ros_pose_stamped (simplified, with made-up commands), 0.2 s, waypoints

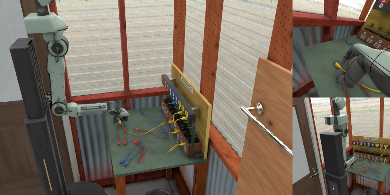R 413 151 32, -18 30 -94, 85 52 0, 13, tips 22 34 129, 23 79 130, 8 52 89, -13 48 79. Base. Camera 287 -1622 1121, 17 88 -45, 98 -20 -2
pose: {position: {x: 0.4127, y: 0.1506, z: 0.0318}, orientation: {x: -0.481, y: -0.859, z: -0.086, w: 0.153}}
gripper: {position: 0.0126}
thumb: {thumb_x: 0.0219, thumb_y: 0.0341, thumb_z: 0.1288}
index: {index_x: 0.0233, index_y: 0.0793, index_z: 0.1303}
middle: {middle_x: 0.0081, middle_y: 0.0523, middle_z: 0.0893}
ring: {ring_x: -0.0133, ring_y: 0.0484, ring_z: 0.0795}
base: {forward: 0.0000, left: 0.0000, turn_left: 0.000}

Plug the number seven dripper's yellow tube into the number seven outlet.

pose: {position: {x: 0.4227, y: 0.1657, z: 0.0138}, orientation: {x: -0.482, y: -0.859, z: -0.084, w: 0.153}}
thumb: {thumb_x: 0.0220, thumb_y: 0.0339, thumb_z: 0.1288}
index: {index_x: 0.0226, index_y: 0.0791, index_z: 0.1302}
middle: {middle_x: 0.0081, middle_y: 0.0529, middle_z: 0.0888}
ring: {ring_x: -0.0133, ring_y: 0.0483, ring_z: 0.0791}
base: {forward: -0.0006, left: 0.0000, turn_left: 0.000}
